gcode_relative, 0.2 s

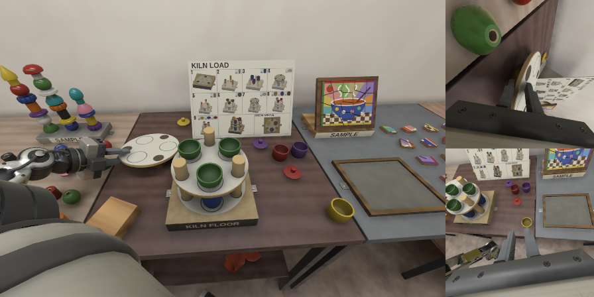R 399 -166 275, 41 50 -77, 77 -64 -1, 19. L 295 543 55, 84 -9 -54, 53 -6 84, 23. Base. Head 32 43. Camera 111 44 472, 63 39 -68, 53 -85 0

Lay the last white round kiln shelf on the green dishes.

T2 G91 G1 X1.6 Y-1.6 Z18.0 A-0.7 B-7.7 C0.0 S14.5
